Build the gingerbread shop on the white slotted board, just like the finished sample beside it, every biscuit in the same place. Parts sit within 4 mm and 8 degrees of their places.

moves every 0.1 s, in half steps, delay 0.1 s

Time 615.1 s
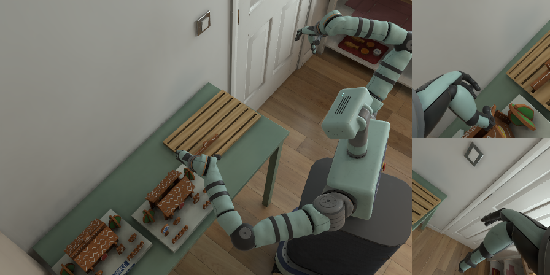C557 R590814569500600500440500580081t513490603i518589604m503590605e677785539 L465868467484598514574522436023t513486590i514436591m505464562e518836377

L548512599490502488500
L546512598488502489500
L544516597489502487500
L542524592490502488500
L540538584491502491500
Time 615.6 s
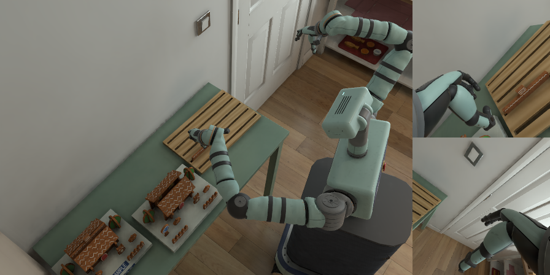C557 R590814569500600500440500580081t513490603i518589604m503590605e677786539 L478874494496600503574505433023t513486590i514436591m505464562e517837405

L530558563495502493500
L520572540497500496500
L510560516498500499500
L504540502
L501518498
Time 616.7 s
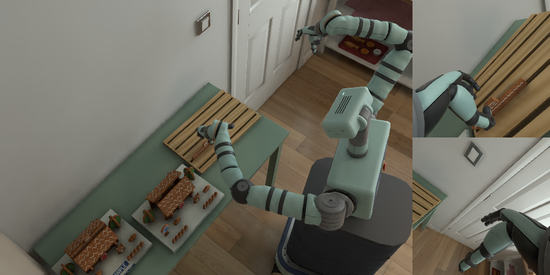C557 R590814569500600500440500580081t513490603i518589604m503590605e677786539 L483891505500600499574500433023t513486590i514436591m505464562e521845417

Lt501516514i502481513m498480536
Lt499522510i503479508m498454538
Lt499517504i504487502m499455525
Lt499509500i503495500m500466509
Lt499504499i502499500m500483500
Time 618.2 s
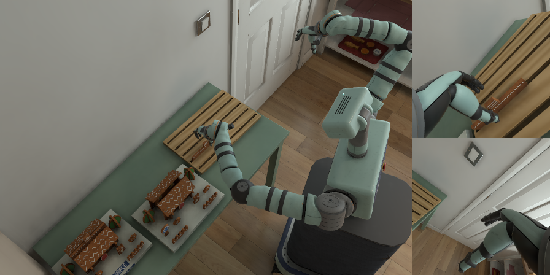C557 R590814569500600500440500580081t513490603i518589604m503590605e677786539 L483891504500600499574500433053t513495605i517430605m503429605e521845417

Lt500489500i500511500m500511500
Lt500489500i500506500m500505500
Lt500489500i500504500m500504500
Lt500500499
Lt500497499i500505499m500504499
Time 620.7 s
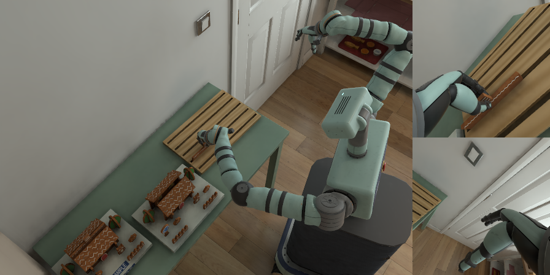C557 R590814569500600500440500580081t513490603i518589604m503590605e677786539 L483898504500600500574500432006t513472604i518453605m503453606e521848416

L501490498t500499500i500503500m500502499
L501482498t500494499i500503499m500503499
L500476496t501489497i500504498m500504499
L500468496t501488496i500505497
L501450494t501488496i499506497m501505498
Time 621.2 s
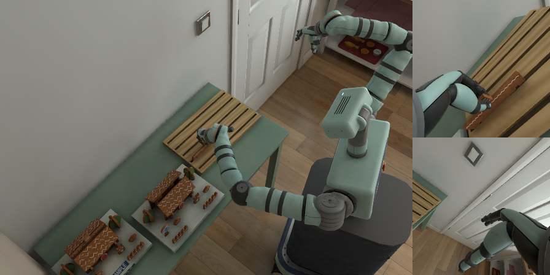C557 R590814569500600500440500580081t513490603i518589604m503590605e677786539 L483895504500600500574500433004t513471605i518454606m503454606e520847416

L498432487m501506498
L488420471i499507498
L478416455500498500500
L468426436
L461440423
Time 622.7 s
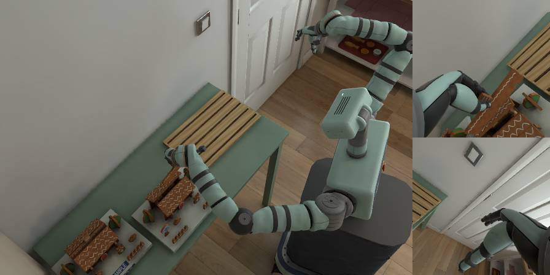C557 R590814569500600500440500580081t513490603i518589604m503590605e677786539 L454853451500600501576500435003t513470604i517454606m504455606e517828382

L470530437500498500500
L484560465t500490497
L494554486
L500534496
L504514500
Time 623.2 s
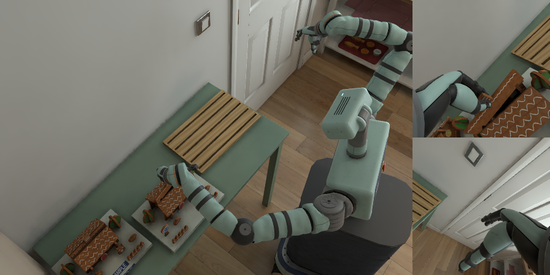C557 R590814569500600500440500580081t513490603i518589604m503590605e677786539 L448863439501600501577500436003t513471605i517454606m504455606e518833375

L504500500
L503498499
hold
L503496499499502502500
L502494501497510510500
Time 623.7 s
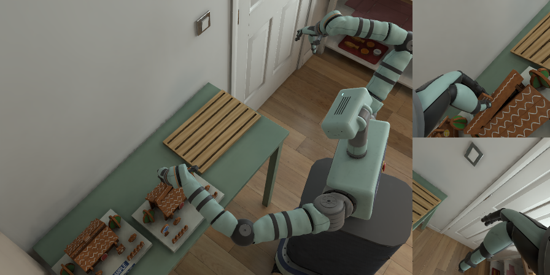C557 R590814569500600500440500580081t513490603i518589604m503590605e677786539 L448865439500600500577500436003t513471605i517454606m504455606e518834375

L503494504497516514500
L505500503499512511500
L503506499
L501508498
L501508498
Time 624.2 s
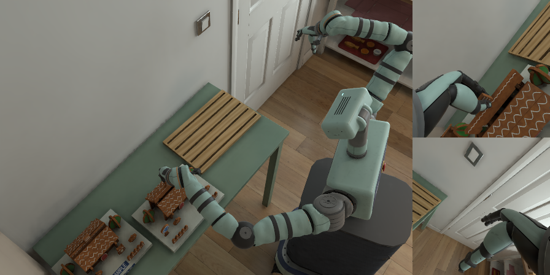C557 R590814569500600500440500580081t513490603i518589604m503590605e677786539 L448866440493600499571505430003t513471605i517454606m504455606e519836373

L503508499
L503508499t499490497m500506497
L503506499
L503506499
L503506499
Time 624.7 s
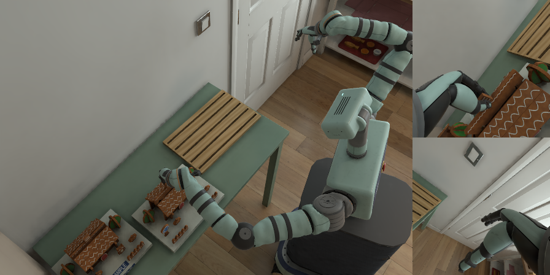C557 R590814569500600500440500580081t513490603i518589604m503590605e677786539 L448869440493600499571505430003t513471605i517455606m503456606e519837373

L503508499
L503508499
L503506499
L503506499
L501508498
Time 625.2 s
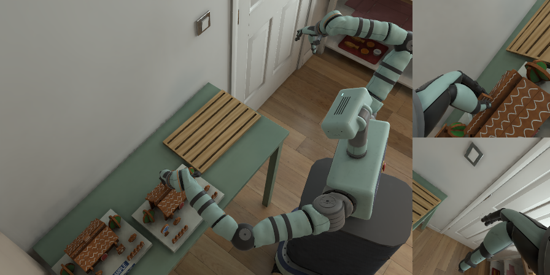C557 R590814569500600500440500580081t513490603i518589604m503590605e677786539 L448871440493600499571505430003t513471605i517455606m503456606e519838372

L501506498
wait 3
Lt500495499i500503499m500503499
Lt501500500i500501500m500501500
Lt500501500i500499500m500499500
Lt500501500i500498500m500498500
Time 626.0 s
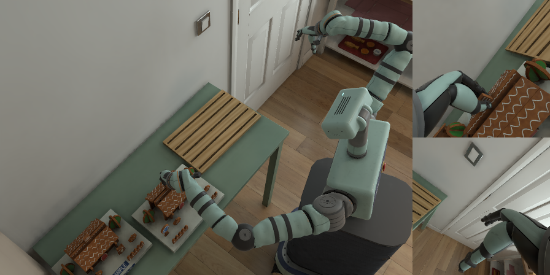C557 R590814569500600500440500580081t513490603i518589604m503590605e677786539 L448873440493600499571505430005t513472605i517454606m503455606e519839372

Lt500502500i500497500m500497500
Lt500503500i500497500m500497500
Lt500507500i500491500m500490500
Lt500504499m500491499
Lt500501499i500494499
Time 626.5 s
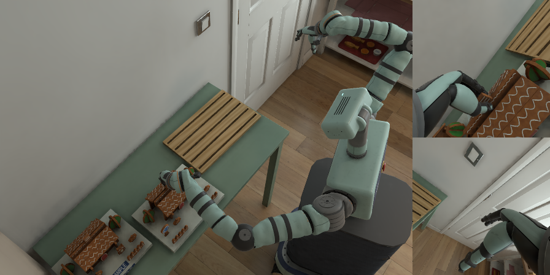C557 R590814569500600500440500580081t513490603i518589604m503590605e677786539 L448873440493600499571505430019t513478605i517446606m503447606e519839372

Li500498500
Lt500499500
hold
L504490497
L504476497
L508454493
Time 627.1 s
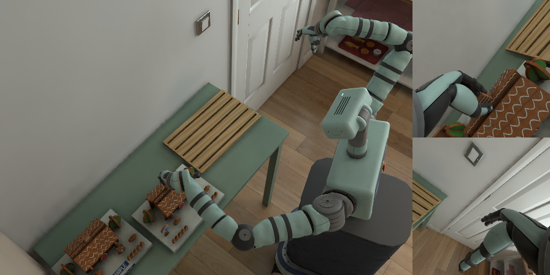C557 R590814569500600500440500580081t513490603i518589604m503590605e677786539 L448872440493600499571504430020t513477604i517444606m503444605e519839372

L516430486501498498500e506462489
L532420474502496496500
L549422458500494496500
L560430445500494496500
L564436441501494494500
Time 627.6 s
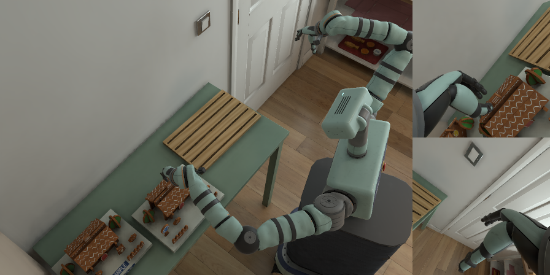C557 R590814569500600500440500580081t513490603i518589604m503590605e677786539 L456853433494600499574504432020t513477604i517444606m503444605e524827361

L566450442502494492500
L563468445502494492500
L549490458499496493500
L527512478500498496500
L508520493
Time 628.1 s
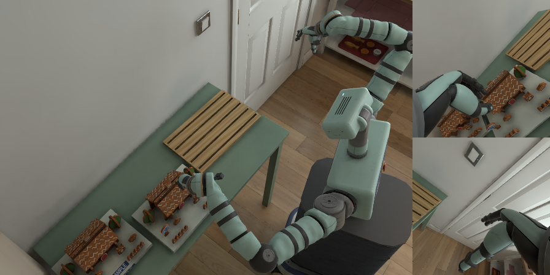C557 R590814569500600500440500580081t513490603i518589604m503590605e677786539 L471845420499600500577501436020t513477604i517444606m503444605e532822349

hold
hold
hold
hold
hold
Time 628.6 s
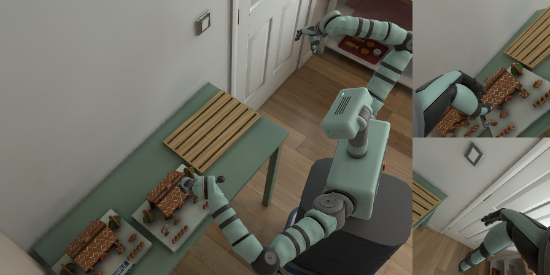C557 R590814569500600500440500580081t513490603i518589604m503590605e677786539 L472848419500600500577500436020t513477604i517444606m503444605e533823347

L503498499
hold
hold
hold
hold
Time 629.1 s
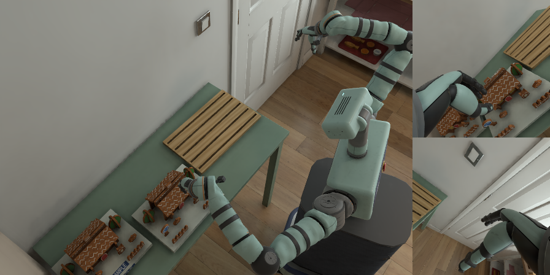C557 R590814569500600500440500580081t513490603i518589604m503590605e677786539 L472848419500600500577500436020t513477604i517444606m503444605e533823347

hold
hold
hold
hold
hold
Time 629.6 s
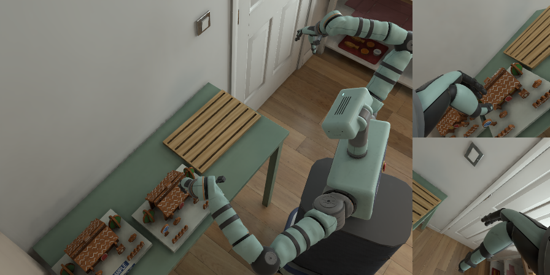C557 R590814569500600500440500580081t513490603i518589604m503590605e677786539 L472848419500600500577500436020t513477604i517444606m503444605e533823347

done
